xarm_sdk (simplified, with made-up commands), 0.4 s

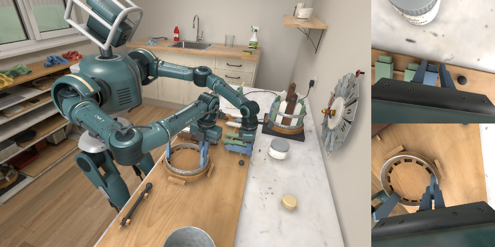R 480 -81 981, -1 -1 -100, 98 -21 0, 7. L 647 106 896, 17 0 -98, -1 -100 0, 31. Base. Camera 637 -705 1501, -30 80 -53, 93 36 2
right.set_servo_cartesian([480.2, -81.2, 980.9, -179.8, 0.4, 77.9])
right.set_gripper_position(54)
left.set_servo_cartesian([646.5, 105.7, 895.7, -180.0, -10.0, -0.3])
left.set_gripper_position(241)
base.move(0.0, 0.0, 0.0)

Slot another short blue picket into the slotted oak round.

right.set_servo_cartesian([481.2, -84.5, 976.9, -180.1, 0.2, 76.0])
right.set_gripper_position(0)
left.set_servo_cartesian([647.1, 105.7, 895.1, -180.0, -10.0, -0.3])
